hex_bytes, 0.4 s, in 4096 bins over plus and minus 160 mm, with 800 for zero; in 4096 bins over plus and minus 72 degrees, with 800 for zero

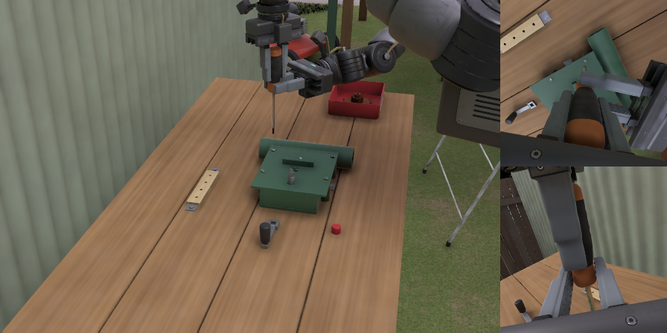R 48 511 1262, -84 0 -54, -54 1 84, 26. L 47 481 1258, 3 100 -5, 84 1 54, 29. Base. Camera 721, -1 49 87, 100 1 0

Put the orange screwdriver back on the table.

800800800800800800FFF7FC7FE800800800800878800800800
